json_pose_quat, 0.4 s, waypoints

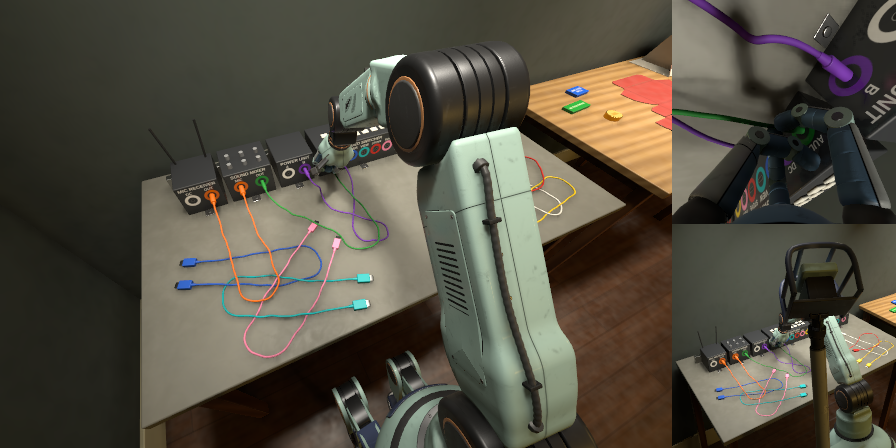R 633 -62 43, 39 0 -92, 92 -1 39, 17, tips 0 28 103, 8 -7 127, -8 -7 127. Base. Camera 47 180 589, 56 -25 -79, -41 -91 0
{"arm": {"position": [0.633, -0.062, 0.043], "rotation": [0.141, 0.695, 0.690, 0.144], "gripper": 0.017, "thumb": [0.000, 0.028, 0.103], "index": [0.008, -0.007, 0.127], "middle": [-0.008, -0.007, 0.127]}, "base": [0.000, 0.000, 0.000]}

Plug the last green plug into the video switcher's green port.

{"arm": {"position": [0.624, -0.062, 0.043], "rotation": [0.140, 0.696, 0.690, 0.144], "gripper": 0.012, "thumb": [0.000, 0.028, 0.102], "index": [-0.006, -0.002, 0.121], "middle": [0.008, -0.002, 0.119]}}
